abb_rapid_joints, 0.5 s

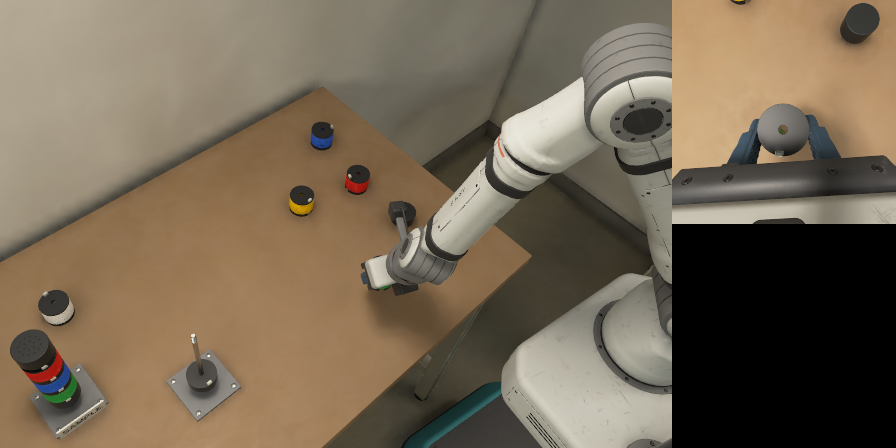R joints -46 33 132 -87 22 -36, 416 253 88, 42 -10 -90, -22 -98 0, 48. Torso joints 570. Camera 33 712 1009, 45 -39 -80, -56 -83 9
MoveAbsJ [-46.4,32.7,132.4,-87.3,22.0,-36.5], vmax, fine, tool0;
g_MoveTo 48.3;
Set_torso [570.0];

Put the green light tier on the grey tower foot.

MoveAbsJ [-54.1,26.1,120.3,-48.6,25.5,-87.0], vmax, fine, tool0;
g_MoveTo 38.6;
